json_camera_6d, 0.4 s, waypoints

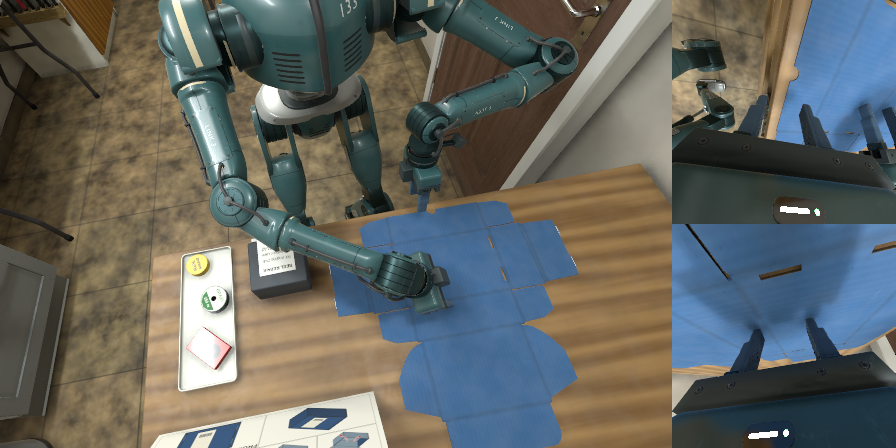R 229 139 726, 62 26 74, -17 -87 45, 59. L 193 -61 794, 11 62 78, 15 76 -63, 46. Base. Camera 1544, -6 -44 -90
{"right": {"position": [0.229, 0.139, 0.726], "rotation": [-0.769, 0.406, 0.493, -0.172, -0.875, 0.453], "gripper": 0.059}, "left": {"position": [0.193, -0.061, 0.794], "rotation": [0.982, -0.191, 0.010, 0.155, 0.765, -0.625], "gripper": 0.046}, "base": [0.000, 0.000, 0.000]}

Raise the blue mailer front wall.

{"right": {"position": [0.225, 0.119, 0.745], "rotation": [-0.775, 0.406, 0.485, -0.178, -0.876, 0.448], "gripper": 0.060}, "left": {"position": [0.193, -0.062, 0.815], "rotation": [0.981, -0.193, 0.011, 0.155, 0.751, -0.642], "gripper": 0.046}, "base": [0.000, 0.000, 0.000]}
